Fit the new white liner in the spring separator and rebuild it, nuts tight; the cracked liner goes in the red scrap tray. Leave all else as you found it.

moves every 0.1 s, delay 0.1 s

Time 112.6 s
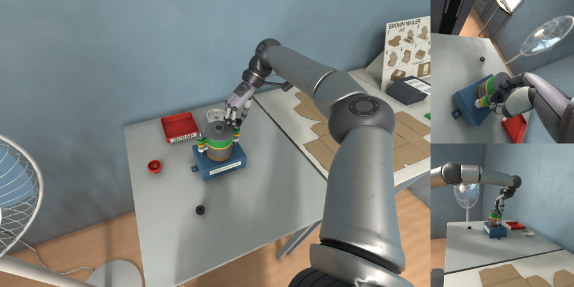C548 R518601362500600500418500443021t512521604i521555606m506556605r492536547e561555310 E478548

R500499499500566500500t500497500i500504500m500505500e556496465
R500498498501570501500t500496500i499507499m500505500r500499504
R498498498501565502500t501497500i499505499r500498505
R497498499501559502500i499503500r500498505
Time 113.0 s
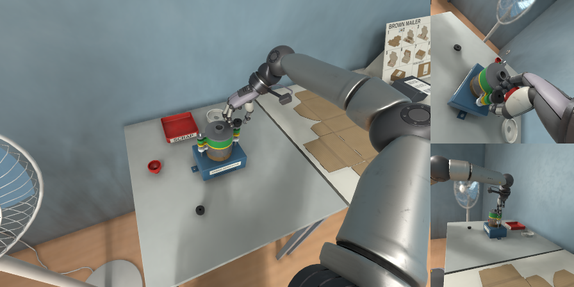C548 R518601363502600500400502501029t512518604i521560606m506561605r492535548e576553301 E478548

R497498499501555503500i499500500r500499505
R498498499501553502500e510484482
R498498499501552502500
R498498499501552501500
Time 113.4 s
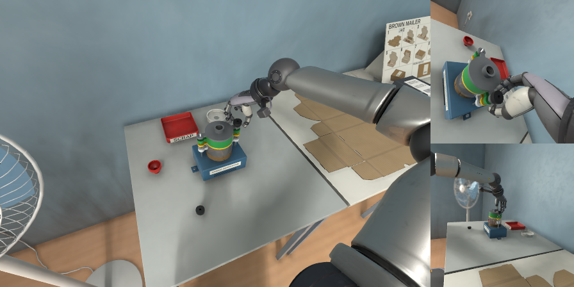C548 R518601363501600500420501561033t513517604i520563605m506562605r492533554e583550293 E478548

R499499499501552501500e481464495
R499499500501553501500
R500499500501553501500r500500501
R500498500501554501500e460468507
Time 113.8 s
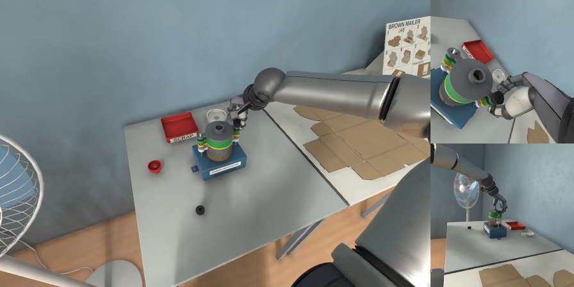C548 R518601362501600500466501594033t513517604i520562605m506562605r492533555e579539290 E478548

R500498500501560501500
R499499500501567501500
R499499500501574500500e434484520
R498499500501577500500
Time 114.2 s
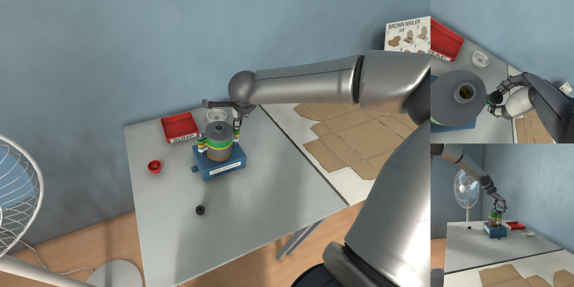C548 R518601363500600499529500596033t513517604i520562605m506562605r492533556e564529293 E478548

R498499499501578500500
R498499499501578500500e441516525
R498499498501578500500
R498500498500575500500
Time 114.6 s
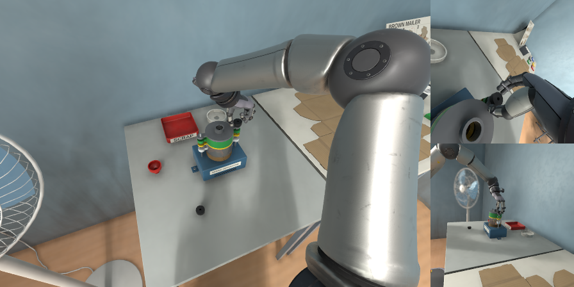C548 R519601363500600500592500540033t513517604i520562605m506562605r492533556e543528300 E478548

R497499498500554500500
R497499498500530500500
hold
hold
